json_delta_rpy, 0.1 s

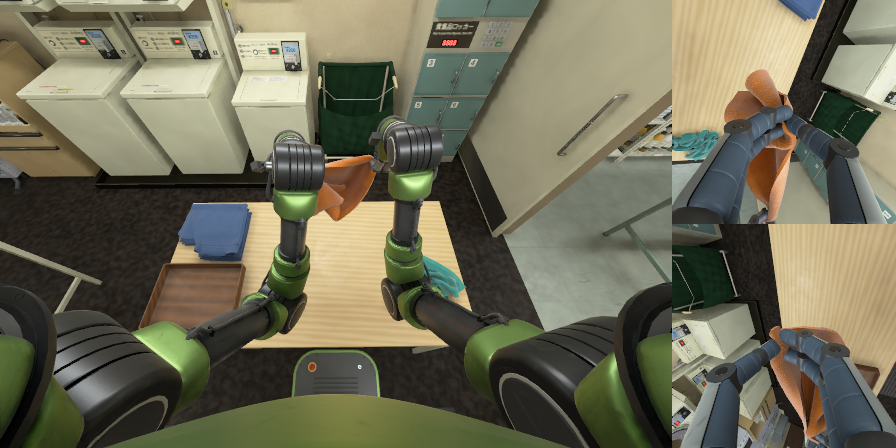R 598 -109 1386, 41 9 -91, -91 1 -41, 0, tips 0 -12 145, 12 3 146, -12 4 146. L 552 99 1386, 41 9 -91, 86 28 42, 0, tips 0 10 145, 12 0 146, -12 -5 147. Base. Head 0 57. Camera 126 -1 1831, 53 0 -85, 0 -100 0

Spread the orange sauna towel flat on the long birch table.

{"left": {"position": {"x": 0.3, "y": -0.6, "z": -3.2}, "rotation": {"roll": -1.5, "pitch": 0.5, "yaw": -0.5}}}
